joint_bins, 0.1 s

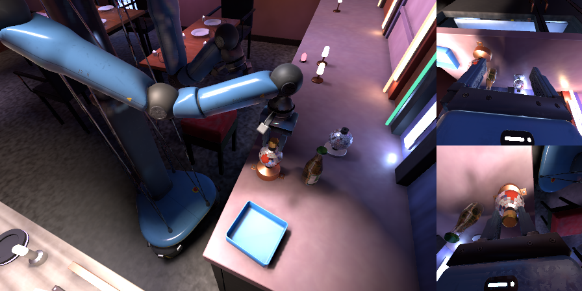R joints -35 45 62 0 -107 -65, 570 128 154, 0 0 -100, -98 -18 0, 39. L joints 4 -7 144 0 -113 0, 409 237 186, 41 2 -91, -6 100 0, 94. Torso joints 800. Base. Camera 733 -319 659, -44 50 -74, 79 61 -5

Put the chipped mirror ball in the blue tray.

128 128 129 128 128 129 106 128 128 128 128 128 128 255 128 128 128 128
